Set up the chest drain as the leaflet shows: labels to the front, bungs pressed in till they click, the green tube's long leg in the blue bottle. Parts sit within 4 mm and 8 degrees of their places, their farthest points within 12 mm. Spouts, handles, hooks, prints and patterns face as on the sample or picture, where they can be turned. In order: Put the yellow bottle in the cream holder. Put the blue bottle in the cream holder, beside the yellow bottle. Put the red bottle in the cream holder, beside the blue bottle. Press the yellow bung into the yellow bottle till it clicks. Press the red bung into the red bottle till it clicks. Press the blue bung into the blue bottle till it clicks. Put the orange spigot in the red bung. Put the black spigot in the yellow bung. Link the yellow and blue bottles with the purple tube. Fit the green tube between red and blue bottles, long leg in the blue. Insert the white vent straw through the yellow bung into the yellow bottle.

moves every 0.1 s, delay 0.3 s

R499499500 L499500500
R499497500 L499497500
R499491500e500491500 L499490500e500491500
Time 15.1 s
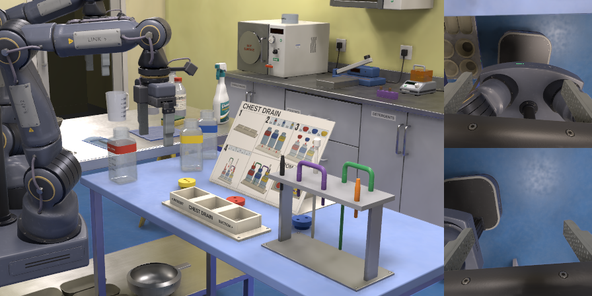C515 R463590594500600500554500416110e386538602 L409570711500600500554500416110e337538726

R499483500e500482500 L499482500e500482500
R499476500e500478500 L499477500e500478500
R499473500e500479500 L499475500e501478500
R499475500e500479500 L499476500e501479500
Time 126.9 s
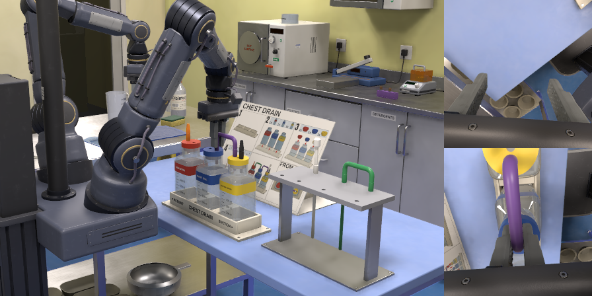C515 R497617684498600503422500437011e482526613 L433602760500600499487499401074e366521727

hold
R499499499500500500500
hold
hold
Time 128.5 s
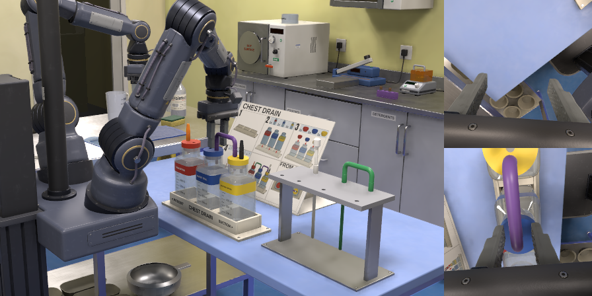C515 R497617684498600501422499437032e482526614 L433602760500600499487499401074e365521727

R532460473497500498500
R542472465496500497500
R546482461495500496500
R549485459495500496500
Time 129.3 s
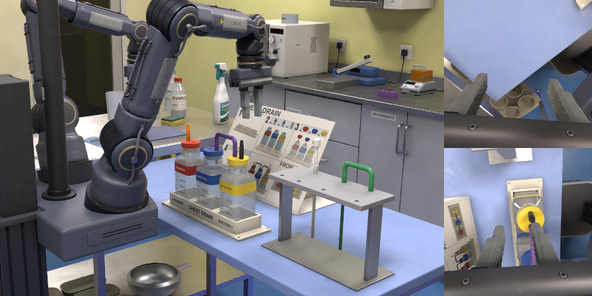C515 R523591662506600493422500437032e472523605 L433602760500600499487499401074e365521727

R550500458495500496500
R549502460495500496500e520510500
R550505459495500496500
R549508459496500496500
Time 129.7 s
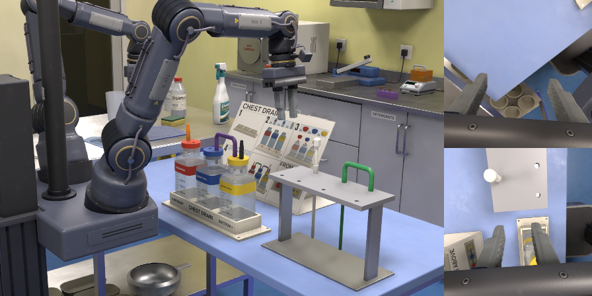C515 R545589644510599487422500437032e475524604 L433602760500600499487499401074e365521727

R546515462496500496500
R541523466496501496500
R529529476
R516531487499500498500
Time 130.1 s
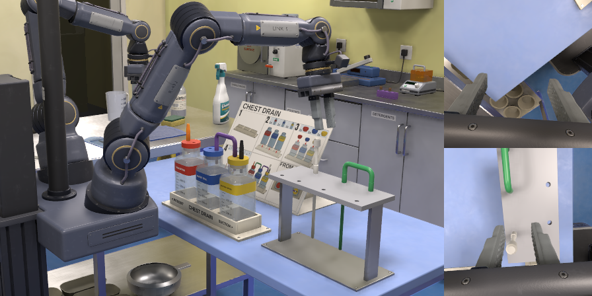C515 R566592626515597480422499437032e485529605 L433602760500600499487499401074e365521727

R505520496
hold
R498499501500500499500
hold
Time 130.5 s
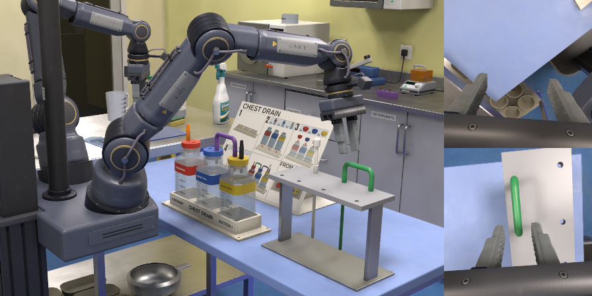C515 R577604617517596477422499437032e493534605 L433602760500600499487499401074e365521727

R499500500
R499508500
R499518500
R498522500
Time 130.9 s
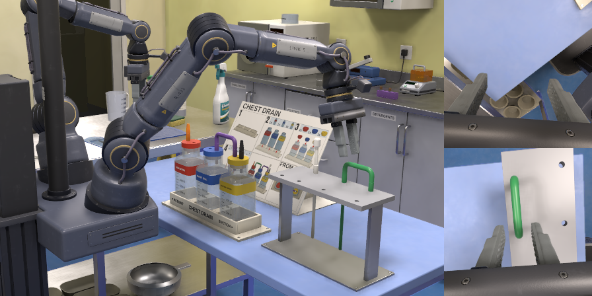C515 R577604617518596477422500437032e493534605 L433602760500600499487499401074e365521727

R498522500e506505497
R499521500
R499519500
R499511500
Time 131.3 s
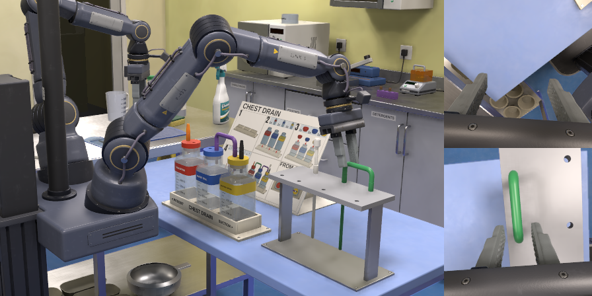C515 R577612617518596477422500437032e494535605 L433602760500600499487499401074e365521727

R498504500
hold
hold
hold
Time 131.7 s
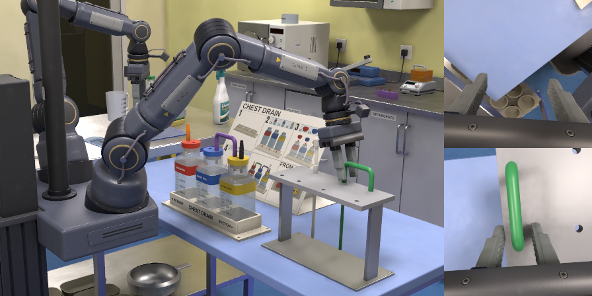C515 R577619617518596477422500437032e497537604 L433602760500600499487499401074e365521727

hold
hold
R499498500
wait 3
R498499500500500500475
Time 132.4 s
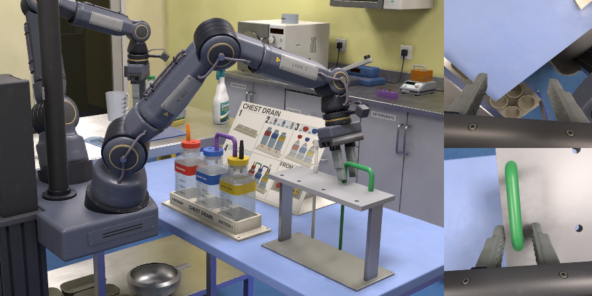C515 R577619617518596477422500437032e496537604 L433602760500600499487499401074e365521727

hold
hold
hold
hold
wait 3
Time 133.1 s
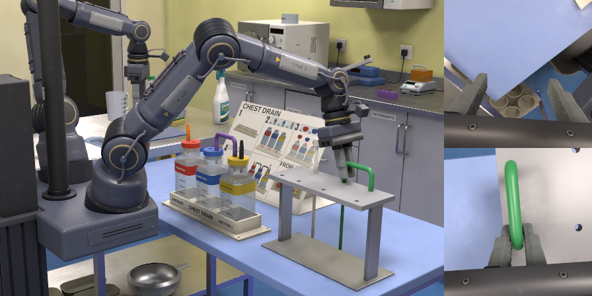C515 R577619617518596477422500437014e496537604 L433602760500600499487499401074e365521727

R499494500500500500496
R499484500
R499473500
R498463500
R498458500
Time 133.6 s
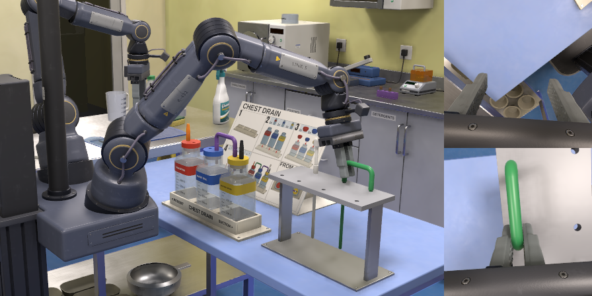C515 R577617617518596477422500437011e496537604 L433602760500600499487499401074e365521727

R499455499
R499457499
R499457499
R499456500
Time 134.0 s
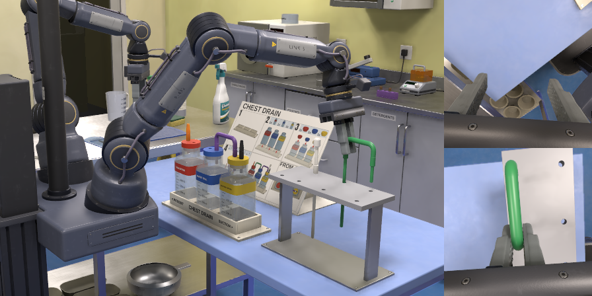C515 R577601617518596477422500437011e493534605 L433602760500600499487499401074e365521727

R499455500
R498458500
R498464499e506504505
R499474499
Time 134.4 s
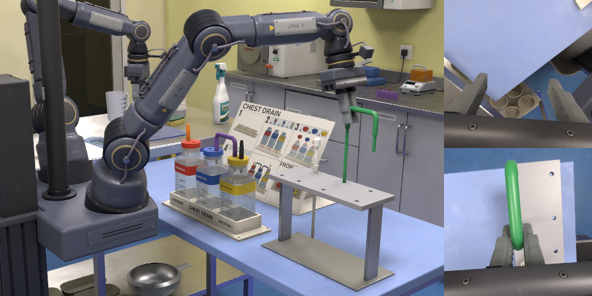C515 R577582617518596477422500437011e491533606 L433602760500600499487499401074e365521727

R499487499
R499496500
hold
hold
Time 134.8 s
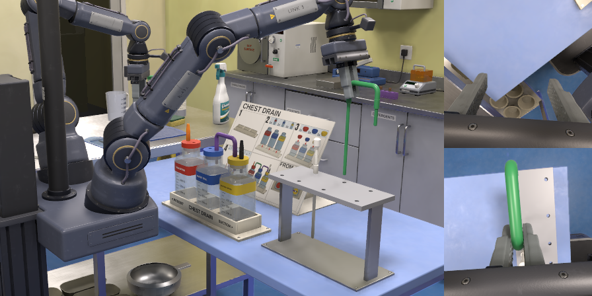C515 R577569617518596477422500437011e493534609 L433602760500600499487499401074e365521727

R490497506500492499500
R480495512500484499500
R470492518500477500500
R466492521500472500500
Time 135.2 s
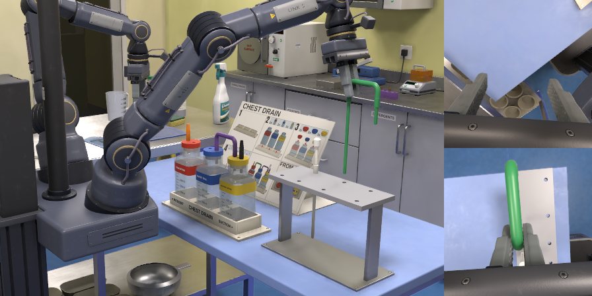C515 R576569618518596477423500436011e494534609 L433602760500600499487499401074e365521727

R465492523500469500500
R465492522500469501500
R467492521500469501500
R467493521500468500500
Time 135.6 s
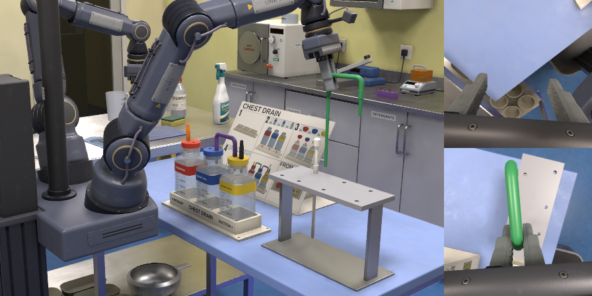C515 R564566626527595485451500413011e481527604 L433602760500600499487499401074e365521727

R467493521500468500500
R467492520500469501500
R468492520500469501500
R468493520500468500500
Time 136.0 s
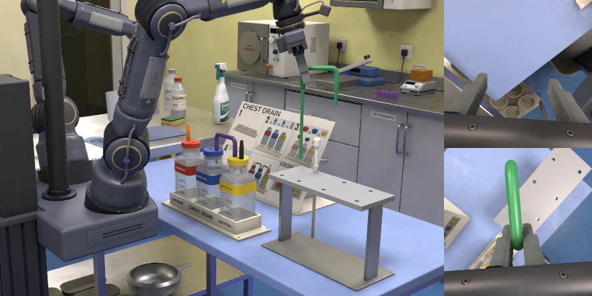C515 R550563636530595498497499400011e466522600 L433602760500600499487499401074e365521727

R467493520501469500500
R466492520500469501500
R465492520500468500500
R465492521500468500500
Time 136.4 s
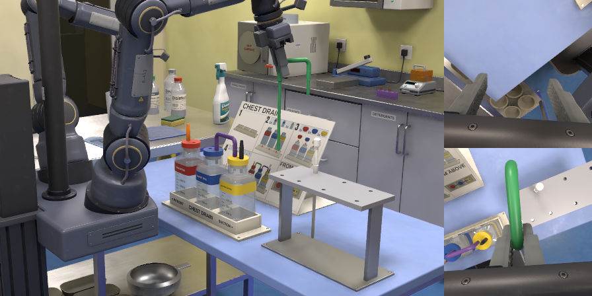C515 R537560645527595512543499410011e456520598 L433602760500600499487499401074e366521727

R464492523500469501500
R465492525500469501500
R466492527500468500500
R468492528500469500500
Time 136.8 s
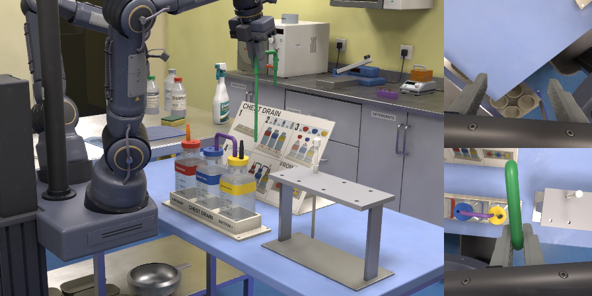C515 R522557654518596523579499439011e450520596 L433602760500600499487499401074e366521727

R469492529500469500500
R471492531500469500500
R474493532500469501500
R476493533500468501500
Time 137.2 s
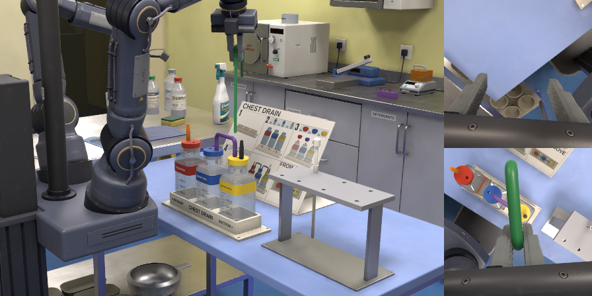C515 R508554667506596528598499483011e452520595 L433602760500600499487499401074e366521727

R478495533501469500500
R479500531501471500500
R481518525500475500500
R486534519500481500500e515504508
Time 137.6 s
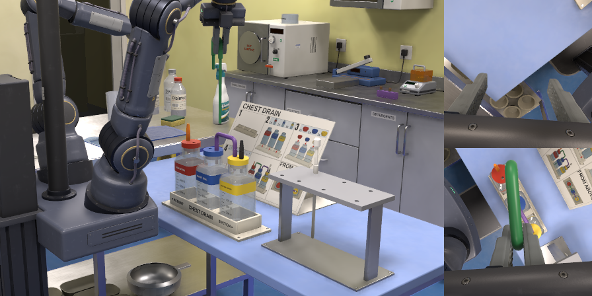C515 R497551681491596527595500530011e464521600 L433602760500600499487499401074e365521727

R492537510500489500500
R497529503
R498515499
R499504498501500500500
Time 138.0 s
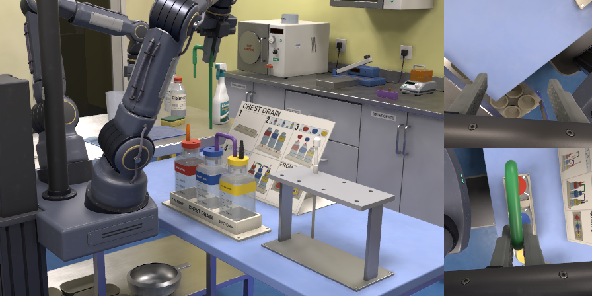C515 R490561692483596523580500560011e473522607 L433602760500600499487499401074e365521727

hold
hold
hold
hold
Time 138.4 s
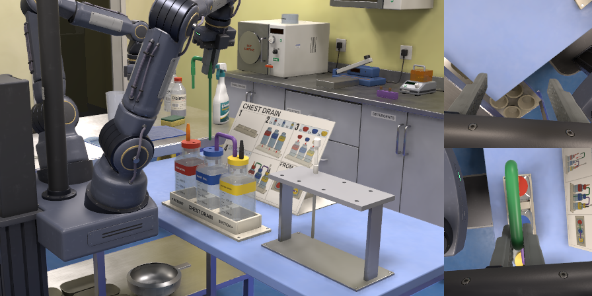C515 R490567692482596523579500561011e473522606 L433602760500600499487499401074e365521727

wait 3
R499507499
R499514499
R500516499
R500513499
R499511499
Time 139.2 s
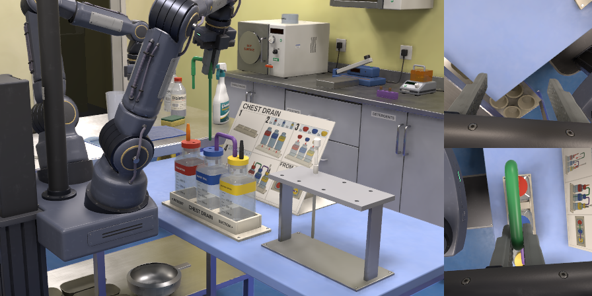C515 R490568692482596523579500561011e473522606 L433602760500600499487499401074e365521727

R499507499
R499505499
hold
hold
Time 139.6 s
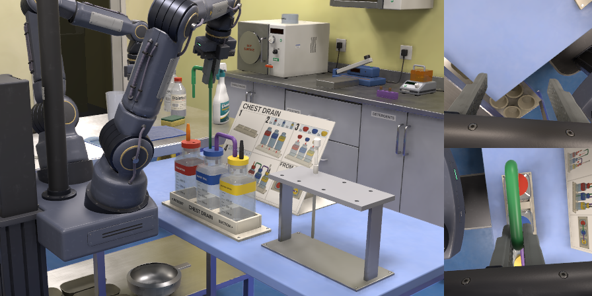C515 R490573692482596523579500561011e473522606 L433602760500600499487499401074e365521727

hold
R499515499
R499527499
R500534499
R500537500
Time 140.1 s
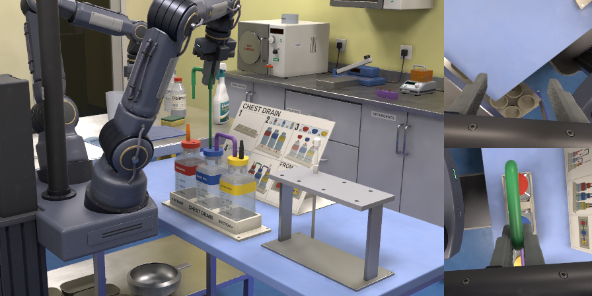C515 R490574692482596523579500561011e473522606 L433602760500600499487499401074e366521727

R500539499
R499539499
R499539499
R499537499
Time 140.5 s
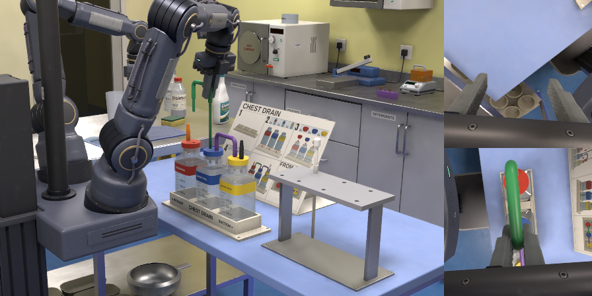C515 R490585692482596523579500561011e473523606 L433602760500600499487499401074e366521727

R500532499
R500526499
R499517499
hold
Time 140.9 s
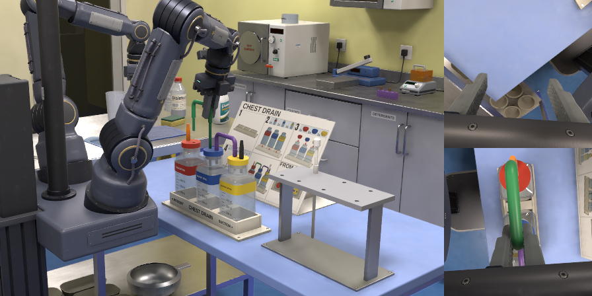C515 R490600692482596523579500561011e476524607 L433602760500600499487499401074e366521727

hold
hold
R499505499
R499506499
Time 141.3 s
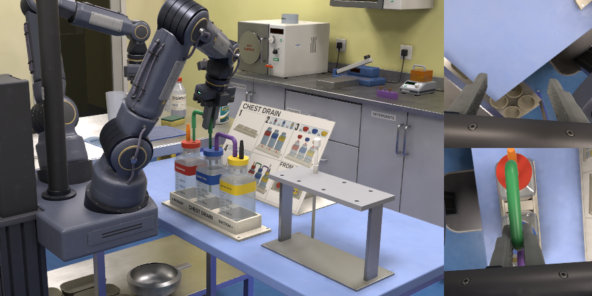C515 R490606692482596523579500561011e478524608 L433602760500600499487499401074e366521727

R499508499
R499509499
R499510499
R499510499
R499510499
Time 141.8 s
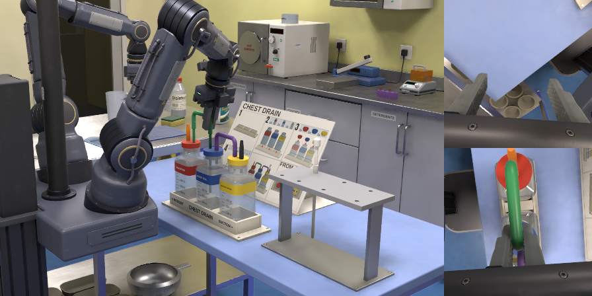C515 R490607692482596523579500561011e478525608 L433602760500600499487499401074e366521727

R499510499
R499509499
R499510499499500500500
R499510499
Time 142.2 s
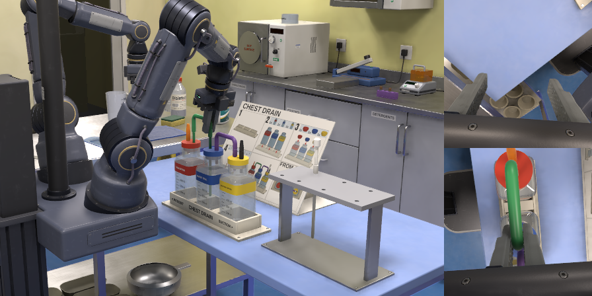C515 R490609692482596523579500561011e479525609 L433602760500600499487499401074e366521727

R499510499499500499500
R500509499
R500509499498500498500
R500510499
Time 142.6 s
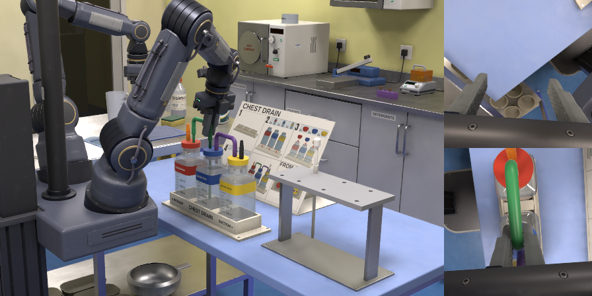C515 R490611692482596523579500561011e480525609 L433602760500600499487499401074e366521727

R499511499497500499500
R499511498
R499510498498500498500
R499512499
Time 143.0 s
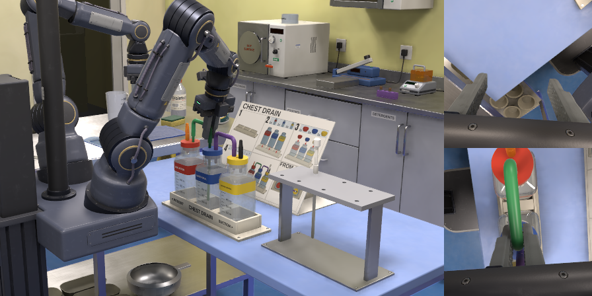C515 R490613693483596523579499561011e481526610 L433602760500600499487499401074e366521727

R498513500
R498515500
R499499500500500500500
hold
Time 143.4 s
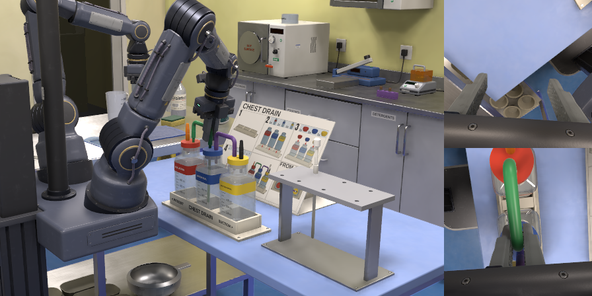C515 R491615692485596521579499561011e482526611 L433602760500600500487500401074e366521727

R498498501500500500500
hold
hold
hold
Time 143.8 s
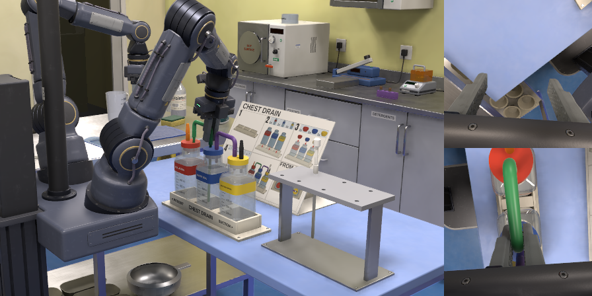C515 R491615692485597521579499561011e482526611 L433602760500600499487499401074e366521727

hold
R497501501499500500500
R496503501
R496505501
R497507501
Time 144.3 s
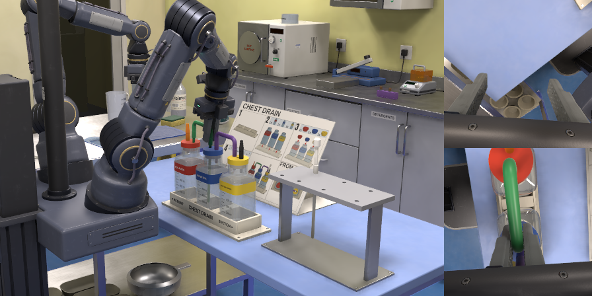C515 R491615692485597521579499561011e482526611 L433602760500600499487499401074e365521727

R497509501
R497512501
R497514501
R497516501
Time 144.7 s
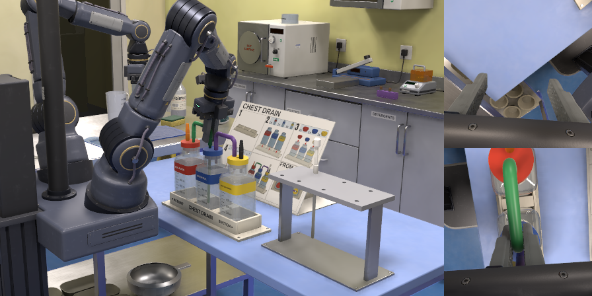C515 R491616692486597520579499561011e482526612 L433602760500600500487500401074e366521727

R497516500
hold
hold
R497509500
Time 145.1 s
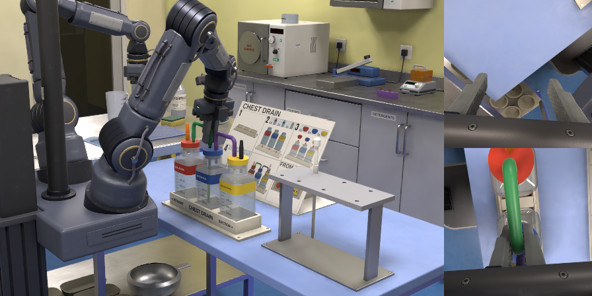C515 R490616692486597520579499561012e483526612 L433602760500600500487500401074e366521727

R497506500500500501500
R497504500501500502500
R497501500
R497499500502500503500
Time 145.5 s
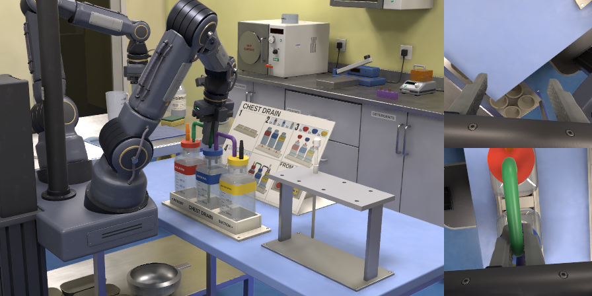C515 R490617692486597520579499561011e483526612 L433602760500600499487500401074e366521727

hold
hold
hold
hold
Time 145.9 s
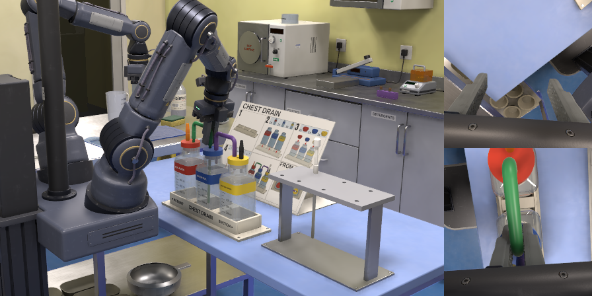C515 R490617692485597521579500561011e483526612 L433602760500600499487499401074e365521727

R498499501501500502518
hold
hold
hold
R498499500
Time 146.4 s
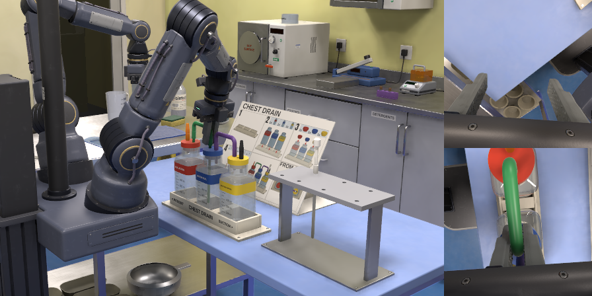C515 R490617692484597521579500561011e483526612 L433602760500600499487499401074e365521727

hold
R499496499
R500483499
R500469499
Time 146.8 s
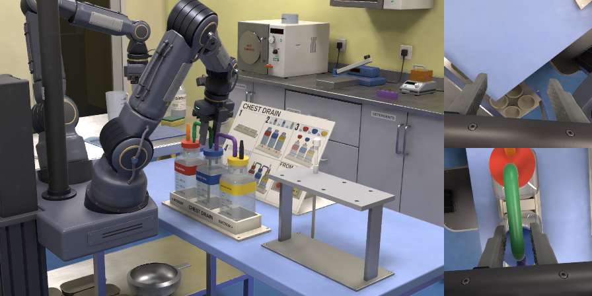C515 R490617693483596521579500561029e483526612 L433602760500600499487499401074e365521727

R498458500499504499500
R497455502497510498500
R495469506494519498500
R493485509491526497500
